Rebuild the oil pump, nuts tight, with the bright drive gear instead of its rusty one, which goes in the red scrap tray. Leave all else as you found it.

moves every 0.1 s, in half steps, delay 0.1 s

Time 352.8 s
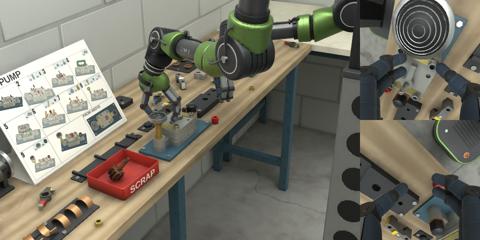C528 R528675624500600500529500404036t500473645i512526647m488526647e615597586 L484672583523597494406524526046t500535646i512472646m488472647e532597510

L528500485t500495499
L510502467t500494499
L490502459t500494499
L473502457t500495499
L460502459
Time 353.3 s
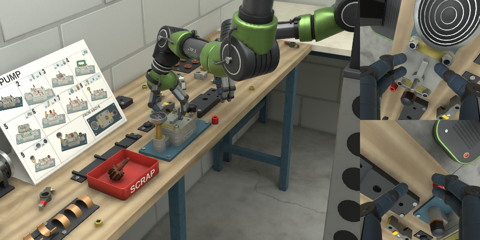C528 R529675625499600500529500404036t500473645i512526647m488526647e615597586 L488672582524597494407524527036t500525645i512472646m488472647e534598506

L462500482t500505501
L471500507t500508502
L491500527t500508502
L514500536t500506501
L531500534t500504501
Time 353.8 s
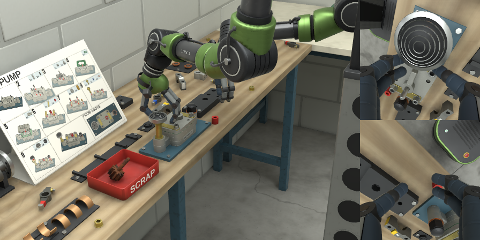C528 R528675624500600500529500404036t500473645i512526647m488526647e614597586 L482672579524597494407525526039t500528645i512472646m488472647e533598508

L540500522
L538500504t500497500
L528500485t500494499
L510500467t500493499
L490500459t500495499
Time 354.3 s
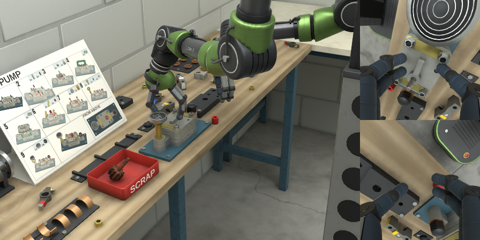C528 R529675624500600500529500404036t500473645i512526647m488526647e615597586 L488672583523597494406524526043t500532646i512472646m488472647e534598508

L472500459t500496500
L460502461
L464502484t500505501
L473502505t500509502
L491500525t500510502
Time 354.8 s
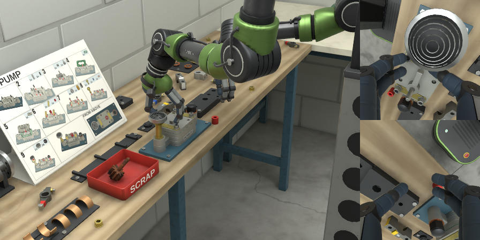C528 R529675624500600500529500404036t500473645i512526647m488526647e615597586 L483672578524597494407525526033t500522644i512472646m488472647e533598507

L512500536t500509501
L528498535t500506501
L539498526
L538498504t500498500
L530500485t500495499
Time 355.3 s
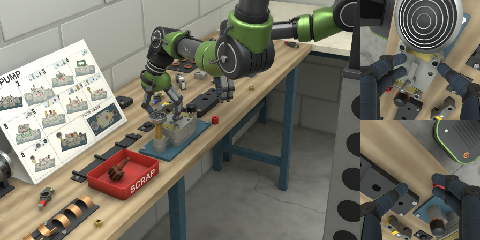C528 R528675624500600500529500404036t500473645i512526647m488526647e615597586 L485672584523597494406524526047t500536647i512472646m488472647e533597509

L510500467t500494499
L490502459t500493499
L473502457t500494499
L460504457
L460500480
